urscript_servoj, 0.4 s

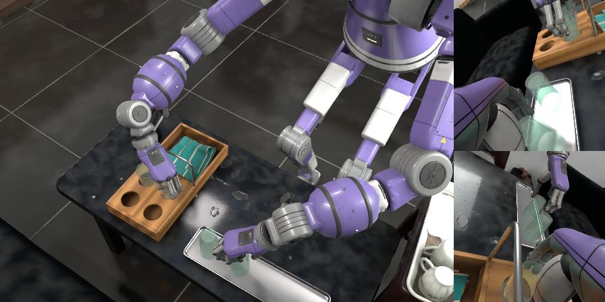R joints 68 39 -32 63 84 -67 -77, 546 -267 519, 0 0 -100, 32 95 0, 47, tips 15 15 125, 24 77 125, 6 78 125, -10 42 56. L joints 75 15 -52 66 53 -49 -25, 590 5 513, 0 0 -100, -58 82 0, 57, tips 15 -10 124, 24 -83 125, 6 -83 125, -10 -40 66. Torso joints 231. Base. Camera 958 252 1485, -49 -38 -79, -61 79 0
servoj([1.1797, 0.6735, -0.5648, 1.0993, 1.4717, -1.1658, -1.3510]) # right
rq_move(130) # right
set_thumb([0.015, 0.015, 0.125]) # right
set_index([0.024, 0.077, 0.125]) # right
set_middle([0.006, 0.078, 0.125]) # right
set_ring([-0.010, 0.042, 0.056]) # right
servoj([1.3170, 0.2630, -0.9012, 1.1485, 0.9187, -0.8504, -0.4405]) # left
rq_move(103) # left
set_thumb([0.015, -0.010, 0.124]) # left
set_index([0.024, -0.083, 0.125]) # left
set_middle([0.006, -0.083, 0.125]) # left
set_ring([-0.010, -0.040, 0.066]) # left
set_torso([0.231])
set_base([0.000, 0.000, 0.0000])

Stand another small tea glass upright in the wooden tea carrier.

servoj([1.1798, 0.6683, -0.5655, 1.0884, 1.4698, -1.1610, -1.3597]) # right
rq_move(169) # right
set_thumb([0.015, 0.021, 0.124]) # right
set_index([0.024, 0.074, 0.125]) # right
set_middle([0.006, 0.075, 0.125]) # right
servoj([1.3167, 0.2626, -0.9011, 1.1478, 0.9182, -0.8490, -0.4405]) # left
rq_move(133) # left
set_thumb([0.015, -0.018, 0.124]) # left
set_index([0.024, -0.075, 0.125]) # left
set_middle([0.006, -0.075, 0.125]) # left
set_ring([-0.010, -0.041, 0.065]) # left
